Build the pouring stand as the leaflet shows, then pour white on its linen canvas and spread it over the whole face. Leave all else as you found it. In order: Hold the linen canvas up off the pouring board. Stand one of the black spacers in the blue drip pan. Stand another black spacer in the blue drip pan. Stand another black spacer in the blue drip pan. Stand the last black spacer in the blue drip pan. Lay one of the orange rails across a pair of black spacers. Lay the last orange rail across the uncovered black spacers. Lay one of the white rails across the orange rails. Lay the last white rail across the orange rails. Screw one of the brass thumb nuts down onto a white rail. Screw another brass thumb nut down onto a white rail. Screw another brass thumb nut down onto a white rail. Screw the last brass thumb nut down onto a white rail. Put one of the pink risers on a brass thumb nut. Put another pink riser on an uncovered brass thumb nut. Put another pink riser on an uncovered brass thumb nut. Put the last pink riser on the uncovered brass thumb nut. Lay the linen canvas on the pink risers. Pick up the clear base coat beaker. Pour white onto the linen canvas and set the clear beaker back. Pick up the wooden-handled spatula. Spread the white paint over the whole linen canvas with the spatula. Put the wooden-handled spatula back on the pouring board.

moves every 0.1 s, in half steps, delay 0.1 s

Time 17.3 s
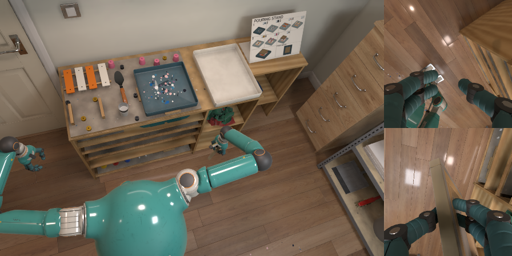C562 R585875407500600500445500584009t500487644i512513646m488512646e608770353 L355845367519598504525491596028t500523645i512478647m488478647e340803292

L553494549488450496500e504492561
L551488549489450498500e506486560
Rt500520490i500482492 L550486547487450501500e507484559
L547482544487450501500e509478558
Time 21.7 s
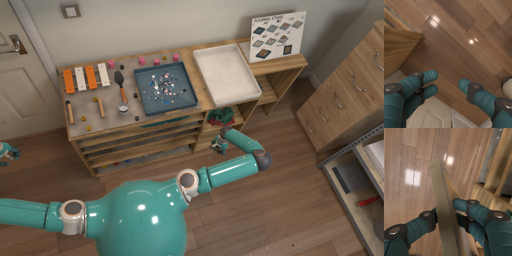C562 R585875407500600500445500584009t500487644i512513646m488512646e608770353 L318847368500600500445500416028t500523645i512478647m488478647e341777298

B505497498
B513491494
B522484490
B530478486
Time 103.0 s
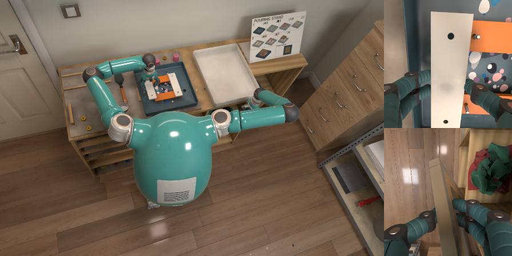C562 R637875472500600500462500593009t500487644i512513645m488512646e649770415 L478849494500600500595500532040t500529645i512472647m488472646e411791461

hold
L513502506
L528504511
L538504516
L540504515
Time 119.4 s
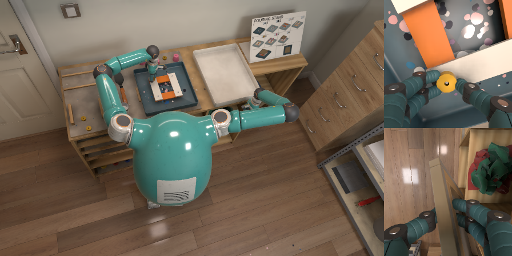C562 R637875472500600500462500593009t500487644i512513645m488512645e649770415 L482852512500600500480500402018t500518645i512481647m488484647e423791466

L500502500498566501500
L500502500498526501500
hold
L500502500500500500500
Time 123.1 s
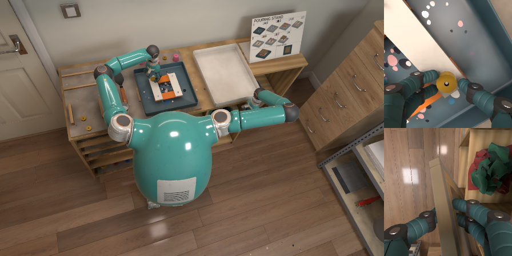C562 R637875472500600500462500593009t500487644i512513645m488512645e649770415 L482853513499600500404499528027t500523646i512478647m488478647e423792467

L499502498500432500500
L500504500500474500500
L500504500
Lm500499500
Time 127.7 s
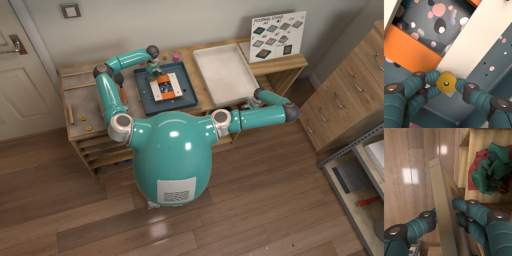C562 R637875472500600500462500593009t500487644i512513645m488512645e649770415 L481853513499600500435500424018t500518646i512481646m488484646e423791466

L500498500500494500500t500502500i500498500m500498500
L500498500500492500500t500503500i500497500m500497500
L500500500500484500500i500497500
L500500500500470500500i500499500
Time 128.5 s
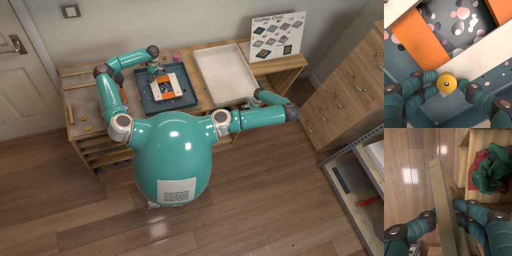C562 R637875472500600500462500593009t500487644i512513645m488512645e649770415 L482852512500600500477500403025t500522646i512478646m488480646e423791466

L502500499500386500500
L502500499500386500500
L502500499500384500500i500499500m500499500
L503500501502386499500
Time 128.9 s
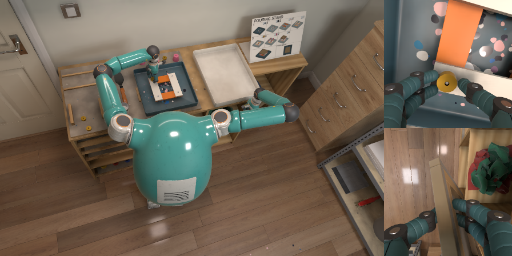C562 R637875472500600500462500593009t500487644i512513645m488512645e649770415 L482852512499600500558500419027t500523646i512479646m488479647e423791467

L503500501503386501500
L501500502501384502500e503494501
L501500502500384500500
L501500502500384500500
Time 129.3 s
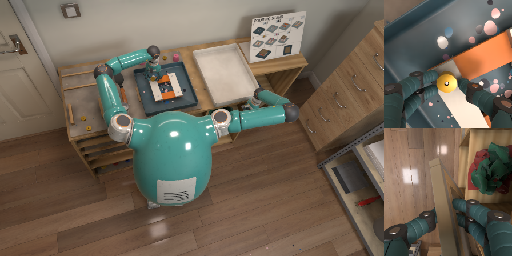C562 R637875472500600500462500593009t500487644i512513645m488512645e649770415 L482852512499600500599501489027t500523646i512478647m488478647e424791467

L500500500500386500500
L500500500500384500500
L499500503503384501500
L499500503501386502500
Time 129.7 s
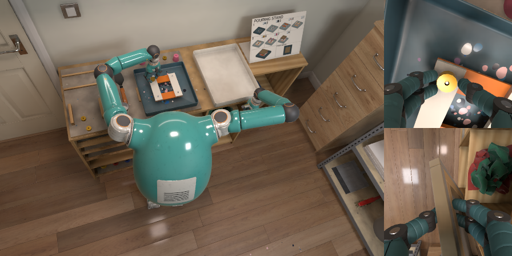C562 R637875472500600500462500593009t500487644i512513645m488512645e649770415 L482852513500600500573500568027t500523646i512478647m488478647e424791467

L498500501500386500500
L498500501500384500500
L498500501503386501500
L500500500503386501500
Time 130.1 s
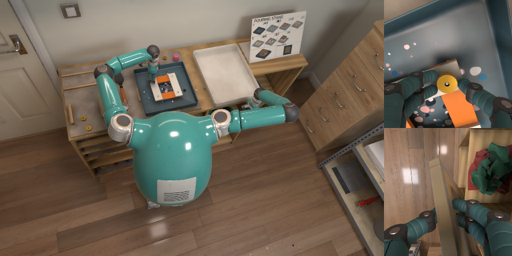C562 R637875472500600500462500593009t500487644i512513645m488512645e649770415 L482852513500600500498500600027t500523646i512478647m488478647e424792467

L498500501500384500500
L498500501500386500500e497496499
L498500501500386500500
L497500499502384499500
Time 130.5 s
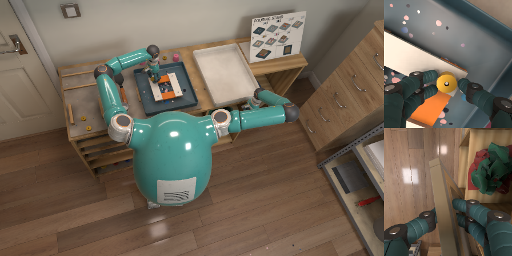C562 R637875472500600500462500593009t500487644i512513645m488512645e649770415 L482853513499600500424500565027t500523646i512478647m488478647e424792467

L497500499500384500500
L499500498500394500500
L501500497500432500500
L500500500500474500500
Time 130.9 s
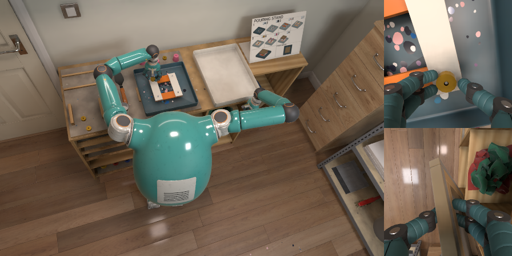C562 R637875472500600500462500593009t500487644i512513645m488512645e649770415 L481852513500600500401500488027t500523646i512478647m488478647e423792467

hold
L500500500
Lt500495500i500504500m500504500
L500500500500504500500t500494500i500505500m500505500
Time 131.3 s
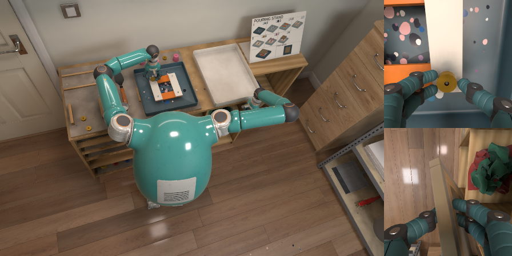C562 R637875472500600500462500593009t500487644i512513645m488512645e649770415 L481852513500600500403500477027t500522646i512478647m488478647e423793467

L500500500500506500500t500494500m500505500
L500500500500506500500t500500499i500502500m500505500
L500500500500508500500t500494498i500503499m500503499
L500500500500516500500t500488495i500508497m500507497
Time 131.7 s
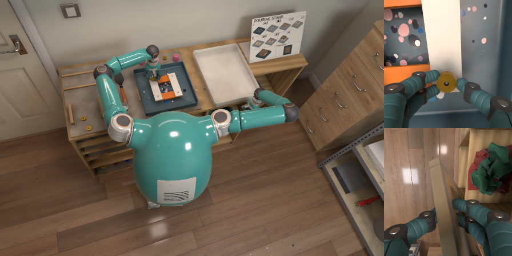C562 R637875472500600500462500593009t500487644i512513645m488512645e649770415 L481852513500600500402500480022t500520646i512480647m488482647e423792467

L500500500500530500500t500482493i500512496m500510496
L500500500500562500500t500485494i500511496
L503500501500596500500t500488496i500509497m500507498
L503500501500612500500
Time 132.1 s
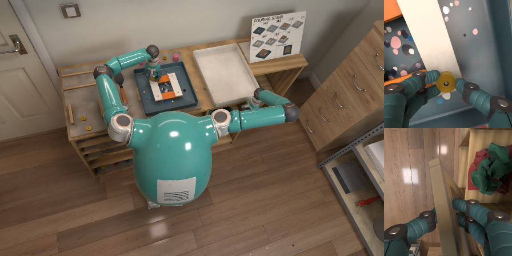C562 R637875472500600500462500593009t500487644i512513645m488512645e649770415 L481853513500600500401500514018t500518645i512481646m488483646e423792467

L502500499500616500500
L502500499500616500500
L502500499498616501500
L502500499498616501500t500487495i500510497m500508497
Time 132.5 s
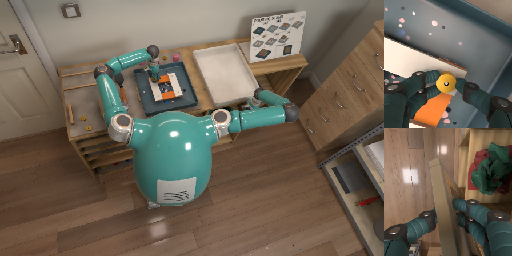C562 R637875472500600500462500593009t500487644i512513645m488512645e649770415 L482853513500600500445499584019t500518646i512481646m488483646e423792467

L502500499500616500500t500488495i500509497m500507497
L501500497499616498500i500510497m500508497
L501500497500616500500
L501500497498614501500
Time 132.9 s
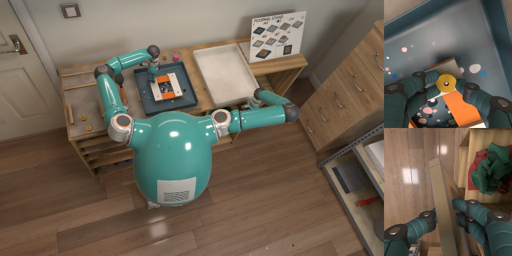C562 R637875472500600500462500593009t500487644i512513645m488512645e649770415 L482853513500600500526500596019t500518645i512481646m488483646e424792467

L499498498498614501500t500487495
L499498498499616498500
L499500498499616498500
L499498498500616500500t500486495i500512496m500509497
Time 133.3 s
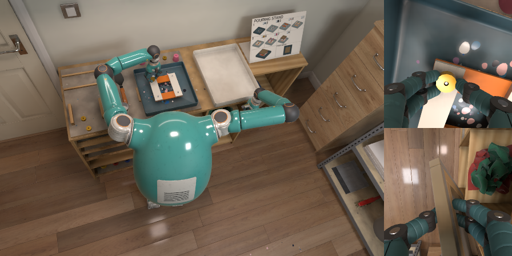C562 R637875472500600500462500593009t500487644i512513645m488512645e649770415 L483853513500600500590500544019t500518645i512481647m488483646e424792467

L497498499500616500500
L497500499500614500500e497490499
L497500499500614500500
L497498499498614501500t500485494i500513495m500510496
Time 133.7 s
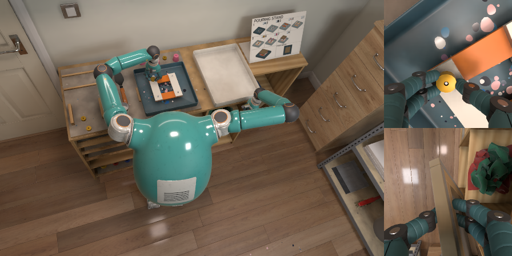C562 R637875472500600500462500593009t500487644i512513645m488512645e649770415 L482853512500600500593500462018t500518645i512481647m488483646e423791467

Rt500520490i500483493 L498500501498616501500t500484493m500511496
L498500501500616500500
L498498501500616500500
L498498501500616500500
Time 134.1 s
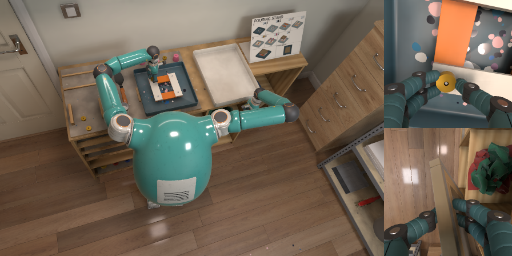C562 R637875472500600500462500593009t500487644i512513646m488512645e649770415 L482853512499600500533500406018t500517645i512481646m488483646e423791467

L499498503500616500500
L499498503497616499500
L499498503497608499500
L501498502500570500500
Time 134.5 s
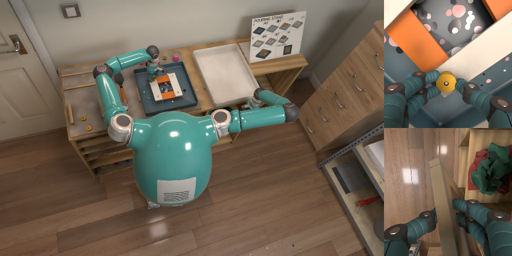C562 R637875472500600500462500593009t500487644i512513646m488512645e649770415 L481853512500600500452500412018t500517645i512481646m488483646e423791466

L500498500500528500500
hold
L500498500500500500500
Lt500488495i500510496m500508497
L502498499500498500500t500496499i500503499m500503499
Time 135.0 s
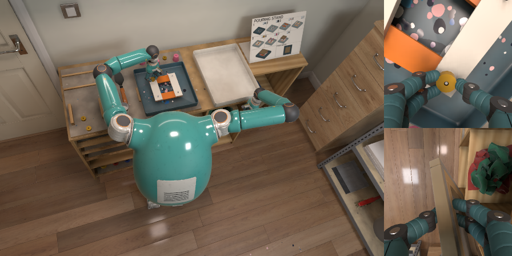C562 R637875472500600500462500593009t500487644i512513646m488512645e649770415 L481853512500600500435500424018t500517645i512481646m488483646e423791466

L502498499500494500500t500501500i500499500m500499500
L500498500500494500500t500502500i500498500m500498500
L500498500500492500500t500503500i500497500m500497500
L500498500500484500500
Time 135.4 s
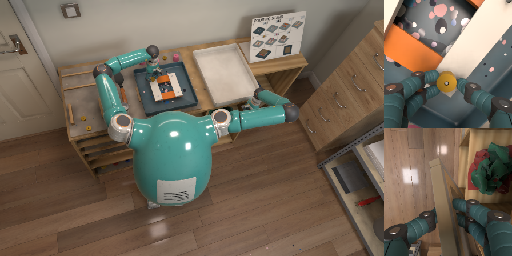C562 R637875472500600500462500593009t500487644i512513646m488512645e649770415 L481852513500600500437500422023t500520646i512479646m488481646e423791466

L500500500500470500500i500499500
L501500497500436500500i500501500
L501500497501404502500i500501500
L501500497501388502500t500501500
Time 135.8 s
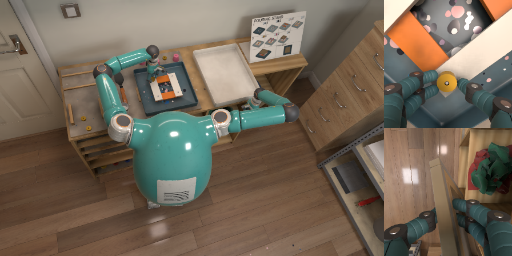C562 R637875472500600500462500593009t500487644i512513646m488512645e649770415 L482852512500600500468500405026t500522646i512478646m488479646e423791466

L502500499500384500500m500499500
L502502499502382499500
L502500499503382501500e500494500
L502500499500382500500i500499500
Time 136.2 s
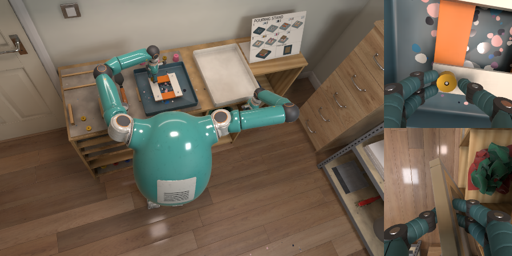C562 R637875472500600500462500593009t500487644i512513646m488512645e649770415 L482852512500600500550500413027t500523646i512479646m488479646e423792467

L503498501500382500500
L501502502500384500500
L501500502501384502500
L501500502501382502500
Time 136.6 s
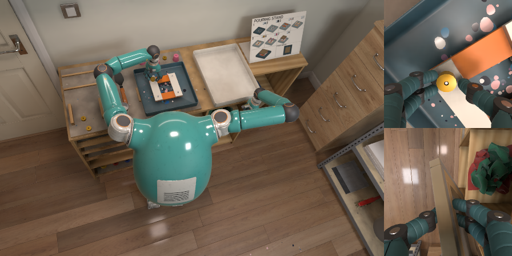C562 R637875472500600500462500593009t500487644i512513646m488512645e649770415 L482852512500600500598500482027t500523646i512478646m488478646e423791467

L501498502502384499500
L501500502502384499500
L499500503500384500500
L499500503500382500500
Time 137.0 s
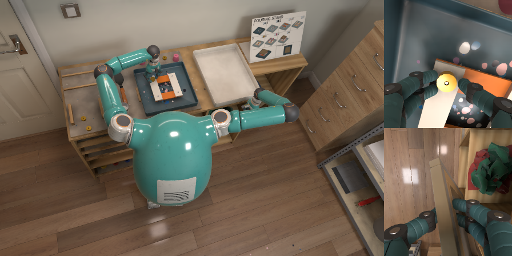C562 R637875472500600500462500593009t500487644i512513646m488512645e649770415 L483852513500600500578500562027t500523646i512478646m488478646e424792467

L498500501501382502500
L498500501501384502500e501494502
L501500502502382499500
L498500501502382499500
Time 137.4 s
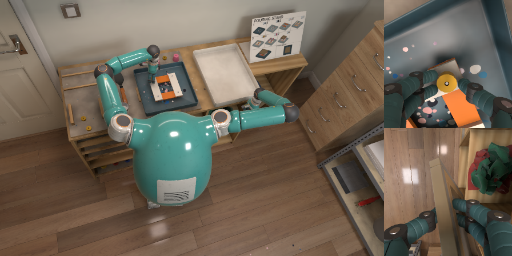C562 R637875472500600500462500593009t500487644i512513646m488512645e649770415 L482852513499600500503500600027t500523646i512478646m488478646e424792467

L498498501500390500500
L498500501500432500500
L500500500500474500500
hold
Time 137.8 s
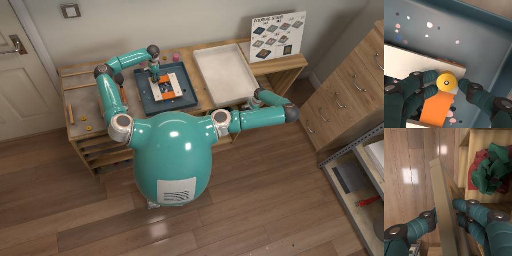C562 R637875472500600500462500593009t500487644i512513646m488512645e649770415 L482852513500600500444500583027t500523646i512478646m488478646e423792467

hold
L500500500500504500500t500495499i500504500m500504500
L500502500500506500500t500494499m500505500
L500502500500506500500t500494500i500505500
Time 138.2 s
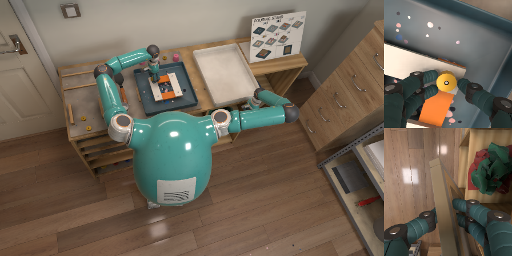C562 R637875472500600500462500593009t500487644i512513646m488512645e649770415 L482852513500600500444500583024t500521645i512479647m488480646e423792467

L500502500500508500500t500501500i500499500m500505500
L500502500500516500500t500497499i500503499m500503499
L500502500500530500500t500487495i500510497m500509497
L500500500498562501500t500482492i500514495m500512495
